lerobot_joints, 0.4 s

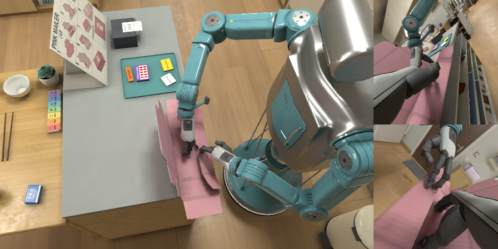R joints 81 29 -94 91 84 -41 -29, 497 -29 838, 13 -1 -99, 9 100 0, 80, tips 15 -1 124, 21 94 126, 4 94 125. L joints 9 14 -20 130 31 -79 -17, 397 75 854, 13 -14 -98, -63 75 -19, 2, tips 54 -89 71, 21 -105 124, 3 -108 121. Torso joints 285. Base. Camera 612 421 1907, -11 -44 -89, -98 18 4
{"right_j1.pos": 80.8, "right_j2.pos": 29.2, "right_j3.pos": -94.1, "right_j4.pos": 90.9, "right_j5.pos": 84.5, "right_j6.pos": -41.4, "right_j7.pos": -29.0, "right_grip.pos": 83, "right_thumb_x.pos": 14.9, "right_thumb_y.pos": -0.6, "right_thumb_z.pos": 124.4, "right_index_x.pos": 21.1, "right_index_y.pos": 94.1, "right_index_z.pos": 125.6, "right_middle_x.pos": 3.7, "right_middle_y.pos": 94.2, "right_middle_z.pos": 125.5, "left_j1.pos": 9.0, "left_j2.pos": 13.9, "left_j3.pos": -19.7, "left_j4.pos": 129.9, "left_j5.pos": 31.3, "left_j6.pos": -79.1, "left_j7.pos": -17.2, "left_grip.pos": 3, "left_thumb_x.pos": 53.7, "left_thumb_y.pos": -89.4, "left_thumb_z.pos": 71.2, "left_index_x.pos": 20.9, "left_index_y.pos": -105.4, "left_index_z.pos": 124.3, "left_middle_x.pos": 3.5, "left_middle_y.pos": -108.4, "left_middle_z.pos": 121.0, "t1.pos": 285.0, "forward.pos": 0.0, "left.pos": 0.0, "turn_left.pos": 0.0}

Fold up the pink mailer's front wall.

{"right_j1.pos": 80.7, "right_j2.pos": 28.1, "right_j3.pos": -95.4, "right_j4.pos": 89.9, "right_j5.pos": 83.9, "right_j6.pos": -43.0, "right_j7.pos": -29.0, "right_grip.pos": 79, "right_thumb_x.pos": 15.4, "right_thumb_y.pos": -0.9, "right_thumb_z.pos": 124.5, "right_index_x.pos": 25.3, "right_index_y.pos": 86.6, "right_index_z.pos": 125.6, "right_middle_x.pos": 3.7, "right_middle_y.pos": 94.2, "right_middle_z.pos": 125.5, "left_j1.pos": -8.5, "left_j2.pos": 18.3, "left_j3.pos": -15.0, "left_j4.pos": 136.7, "left_j5.pos": 37.7, "left_j6.pos": -58.5, "left_j7.pos": -24.6, "left_grip.pos": 0, "left_thumb_x.pos": 53.6, "left_thumb_y.pos": -89.4, "left_thumb_z.pos": 71.2, "left_index_x.pos": 20.9, "left_index_y.pos": -105.4, "left_index_z.pos": 124.3, "left_middle_x.pos": 3.3, "left_middle_y.pos": -99.3, "left_middle_z.pos": 129.0, "t1.pos": 284.4, "forward.pos": 0.2, "left.pos": 0.0, "turn_left.pos": 0.0}
